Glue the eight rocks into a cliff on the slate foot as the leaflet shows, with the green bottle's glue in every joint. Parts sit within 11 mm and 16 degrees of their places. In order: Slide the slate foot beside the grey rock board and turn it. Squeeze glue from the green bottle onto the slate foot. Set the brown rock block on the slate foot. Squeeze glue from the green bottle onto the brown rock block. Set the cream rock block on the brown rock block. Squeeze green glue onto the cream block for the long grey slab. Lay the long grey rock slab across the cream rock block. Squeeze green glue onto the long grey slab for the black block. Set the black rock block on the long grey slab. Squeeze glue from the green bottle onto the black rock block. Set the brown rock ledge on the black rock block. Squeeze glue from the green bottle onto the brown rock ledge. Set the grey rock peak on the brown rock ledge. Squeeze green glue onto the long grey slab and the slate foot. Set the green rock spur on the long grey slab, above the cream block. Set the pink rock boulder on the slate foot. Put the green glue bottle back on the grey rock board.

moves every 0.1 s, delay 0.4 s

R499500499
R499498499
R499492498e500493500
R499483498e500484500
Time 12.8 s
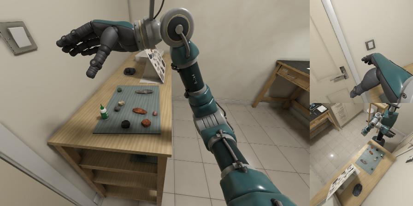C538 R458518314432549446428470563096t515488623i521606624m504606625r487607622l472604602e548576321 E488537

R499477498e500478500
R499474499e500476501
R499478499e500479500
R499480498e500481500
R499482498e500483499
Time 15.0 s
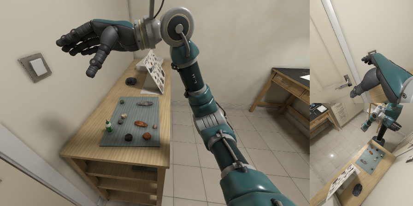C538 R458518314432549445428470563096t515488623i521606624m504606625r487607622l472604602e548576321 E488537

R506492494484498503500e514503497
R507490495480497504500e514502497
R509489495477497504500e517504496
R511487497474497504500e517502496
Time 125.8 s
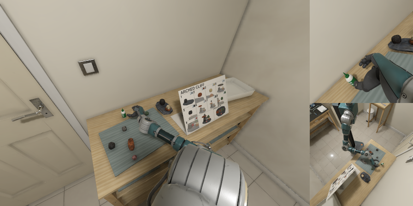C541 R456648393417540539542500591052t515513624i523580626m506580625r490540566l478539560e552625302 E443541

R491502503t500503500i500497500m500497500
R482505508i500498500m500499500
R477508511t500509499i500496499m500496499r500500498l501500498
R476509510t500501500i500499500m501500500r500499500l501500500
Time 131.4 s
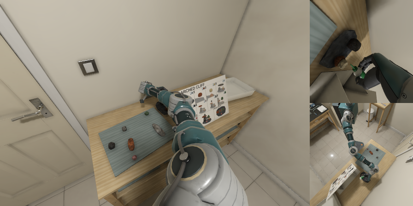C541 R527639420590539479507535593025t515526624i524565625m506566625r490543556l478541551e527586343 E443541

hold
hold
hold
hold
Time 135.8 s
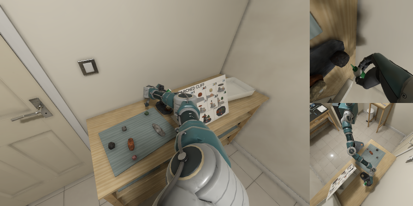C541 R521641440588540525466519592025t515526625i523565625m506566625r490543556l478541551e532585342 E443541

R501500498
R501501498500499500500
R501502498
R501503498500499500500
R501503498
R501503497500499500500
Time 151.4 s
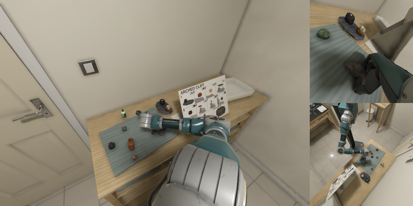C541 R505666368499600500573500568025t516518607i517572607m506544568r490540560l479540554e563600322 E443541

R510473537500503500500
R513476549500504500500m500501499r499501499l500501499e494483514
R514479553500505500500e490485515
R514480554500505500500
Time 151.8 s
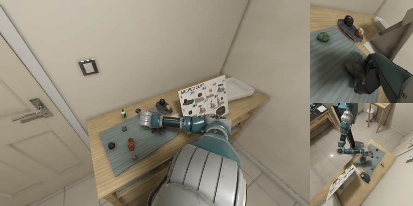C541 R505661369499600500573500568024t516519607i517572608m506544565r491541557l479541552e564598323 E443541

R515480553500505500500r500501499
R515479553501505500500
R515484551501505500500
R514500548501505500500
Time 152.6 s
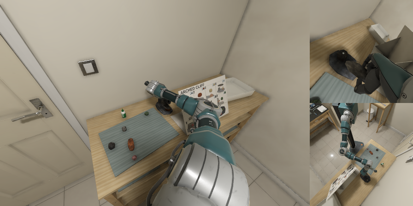C541 R516644411499600499582501557024t517520607i517572608m506545563r490542556l478542550e552590334 E443541

hold
R500500498
hold
hold
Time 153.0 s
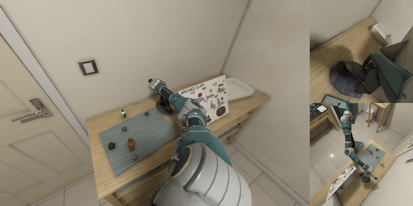C541 R520651425499600499585501553024t517520607i517572608m506545563r490543556l478542550e539593337 E443541

hold
hold
R501498497
R501498496
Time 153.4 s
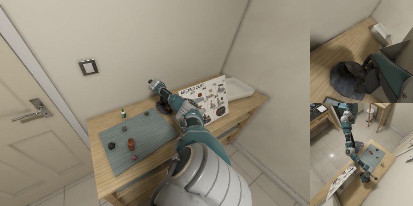C541 R520652426500600499584500553024t517520607i517572608m506545563r490543556l478542550e538593338 E443541

hold
hold
hold
hold
R500501498
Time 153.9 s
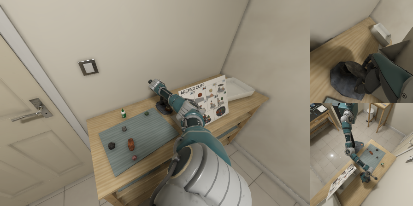C541 R520652425500600500584500553024t517520607i517572608m506545563r490543556l478542550e538593337 E443541

R500503498
R501504498500499500500
R501504498
R501503498500499500500t500508499i502489495r500501500
R500502498
R500502498
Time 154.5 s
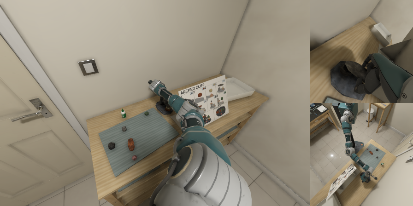C541 R520653425500600500584500554024t517520607i517572608m506545563r490543556l478542550e538594337 E443541

R500502498
R500498498
hold
hold
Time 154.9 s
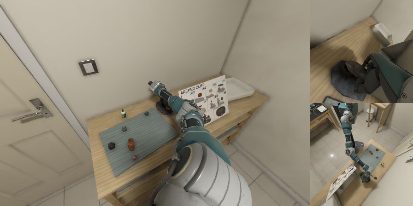C541 R520655426500600499584500555024t517519607i517572608m506545563r490543556l478542550e538594337 E443541

hold
hold
hold
Rt500505499i501494498
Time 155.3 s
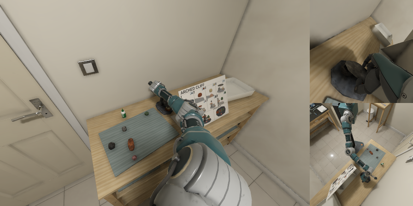C541 R520655425500600499584500555025t517519608i517572607m506545563r490543556l478542550e538595337 E443541

Rt500501500i500499500
Rt500499500i500501500
Rt500498500i500502500
Rt499497500i500502500
Rt499497500i500503500
Rt499495502i499506502m500499504r500499502l500499501
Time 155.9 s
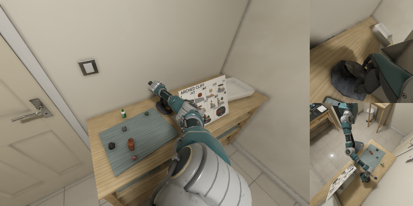C541 R520655425500600499584500555025t517518608i517573608m506545563r490543556l478542550e538595337 E443541

Rt499498501m500500506r500498506l501498505
Ri499503502m500500506r500499504l500498504
Rm500500506r500497504l501498506
Ri499500500m500499505r500498504
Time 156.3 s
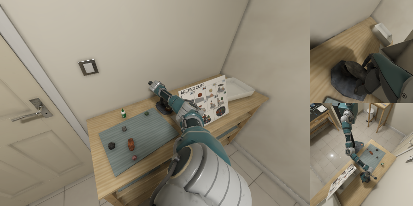C541 R520655426500600499584500555030t516515608i517575608m506545563r490543556l478542551e538594337 E443541

Rm500499504l501499504
hold
Rr500500502
Rt500501500
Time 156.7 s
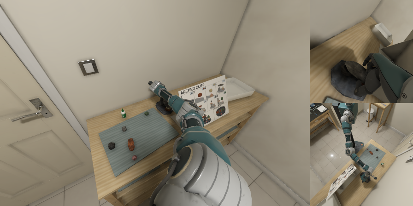C541 R520655425500600499584500555034t515513609i516580610m506544571r490540561l478539556e538594337 E443541

R501495498r500501501
R501487498r500501501
R500480498
R500478497
R500482498
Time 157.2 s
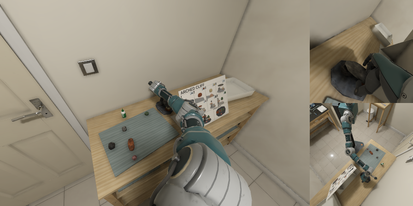C541 R520655425500600499584500555033t515514609i515580610m506543574r490539565l479539559e538594337 E443541

R501490498
hold
hold
hold
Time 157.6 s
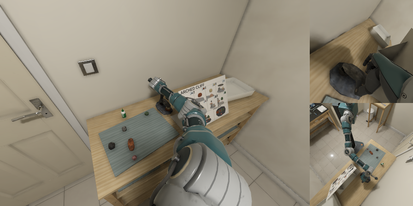C541 R520647425500600500584500555032t515514609i515580610m506543574r490540566l479539559e540592338 E443541

Rt501498502i500503504m500500503
Rt503492510i502511512m499503520
Rt503484514i502520514m499524542
Rt499478511i507518510m500547545
Rt499482504i506513502m501558529
Rt498491500i504503500m501540510
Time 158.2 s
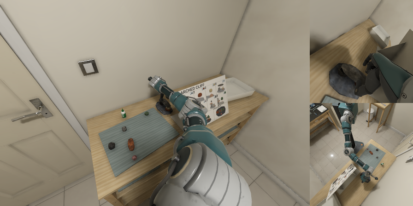C541 R520646425500600499584500555033t515514609i515580611m506543575r490540566l479539559e541591338 E443541

Rt499496499i503503499m501521500
hold
Rm500503500
hold
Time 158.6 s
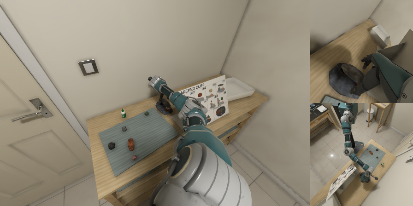C541 R520646425500600499584500555088t516491624i521603625m506586625r490540566l479539559e541592338 E443541

R500493498501499501500t500510501i500491501m500494500
R501481497503498503500t500515502i500485502m500488500
R496473493506496507500t500516501i500485501m500488500
R481474485511494512500t500513500i500487500m500488500
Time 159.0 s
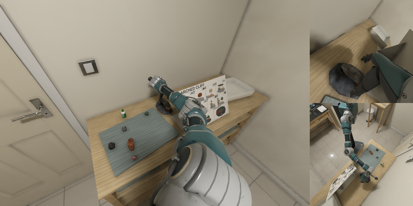C541 R520646425500600499584500555096t515488623i524606624m506606625r490540566l479539559e541592338 E443541

R464481477515491516500t500511500i500489500m500488500
R452492471517490519500t500506500i500495500m500488500
R448501469517490520500t500505500i500495500m500495500
R448506470517490520500m500495500e513526477
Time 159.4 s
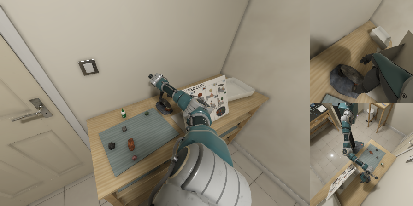C541 R519640424495600504582502557078t515501625i524592626m506596625r490540566l479539559e547589337 E443541

R450507471517490520500t500504500m500499500e508529476
R452508472517489520500t499500500e504534473
R455509474518489520500t499500500m500499500e499538470
R456512475518490520500e493541466
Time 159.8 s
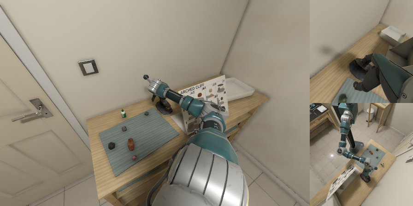C541 R499635414468592524572507569056t515511624i524582626m506583625r490540566l479539559e560592329 E443541

R458518476517490519500
R460526477515491517500
R466531480512493514500
R475528485509495510500
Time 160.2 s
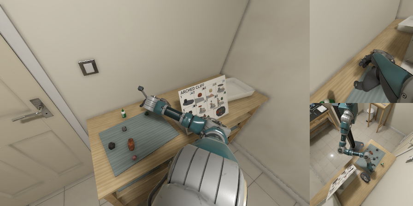C541 R477638404439570537558507581053t515513624i524580625m506582625r490540566l479539559e561606318 E443541

R485521490505497505500
R494510495502499502500e491508493
hold
hold
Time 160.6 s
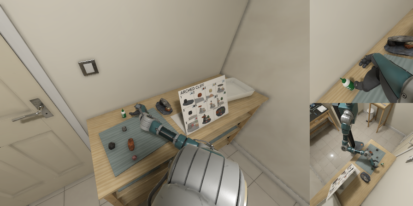C541 R460647394419543540545502589052t515513624i524580625m506581625r490540566l479539559e552625301 E443541

hold
hold
hold
R500500500
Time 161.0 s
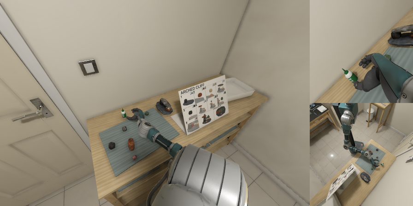C541 R455652392416537540543500590052t515513624i524580625m506581625r490540566l479539559e547630296 E443541

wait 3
R491501503t500504500i500496500m500495500
R482504507t501503500i500498500m500498500
R477508510t501509499i499495499m500496499r500500498l500501499
R477509511t501500500i500499500m500499500r500500501l500501500
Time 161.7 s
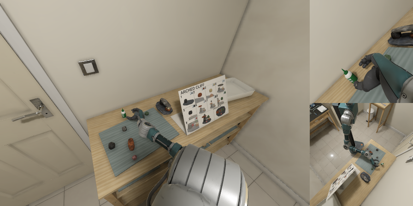C541 R455652392416537540543500590052t515513624i524580625m506581625r490540566l479539559e547630296 E443541

R480506509t500505500i500496500m500496500r500500499
R484501506t500498500i500500501m500499500r500500501l500500501e484498509
R492499502
R498499501i500501500
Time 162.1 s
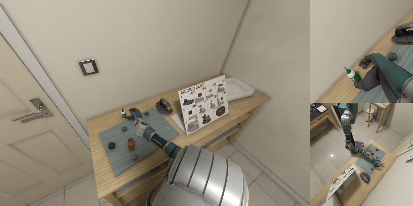C541 R449654395416537540543500590045t515517624i524577625m506577625r490540566l479539559e539632298 E443541

hold
Rt500502500i500496499m500498500
Rt500505500i500495500m500496500
Ri500495500m500496500
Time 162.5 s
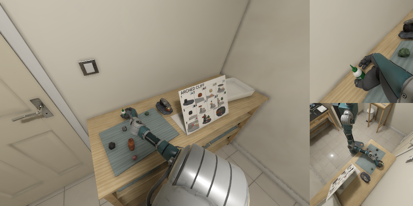C541 R442656399416537540543500590042t515518624i524575626m506575625r490540566l478539559e532632300 E443541

Rt500504500i500496500m500496500
Rt500503500i500495500m500496500
Rt500503500i500495500m500496500
Rt500503500i500495500m500496500
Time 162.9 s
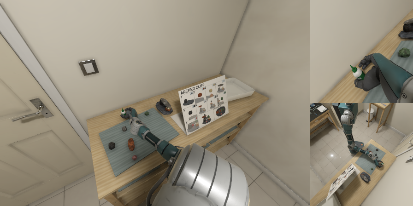C541 R442656399416537540543500590039t515519624i524572625m506574625r490540566l478539560e532632300 E443541

Rt500499500i500499500m500496500
Rm500496500
Rt500501500i500499500m500501500
Rt500509499i500496499m500499499r500500499l501500499
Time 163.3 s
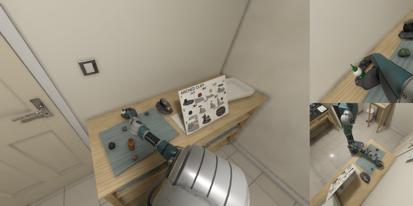C541 R442656399416537540543500590029t515523624i524567625m506569625r490540566l478539560e532632300 E443541

Rt501515497i499493498m500496498r500500497l501500497
Rt501518495i499491497m500492497
Rt501516496r500500497
Rt501516496i499490498r500500497l500500498
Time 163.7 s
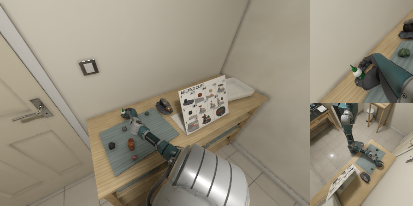C541 R442656399416537540543500590029t515522624i524566626m506565625r490540566l478539560e532632300 E443541

Rl500500498
Rr500500497l501501498
R500497498i498490497r500500497l501501498
R501486499500500499500
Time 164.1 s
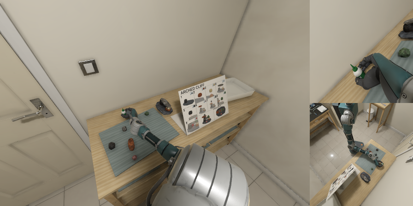C541 R442656399416537540543500590025t515525624i524565625m506566625r490540563l479539557e532632300 E443541

R503476501499500495500r500501497l500500498
R514475506497500487500
R525482510495500478500
R531487512494500474500t503517496r499501499l500501499e528461541
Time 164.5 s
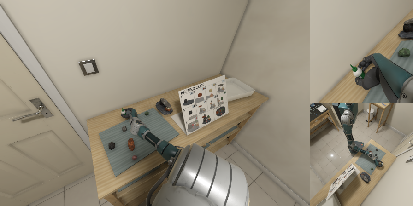C541 R442656399416537540543500590025t515525624i524565626m506565625r490540560l479540554e532632300 E443541

R532489512494500473500
R532489512494500473500
R531489512494500473500r500502499l500501499
R531490512494500473500
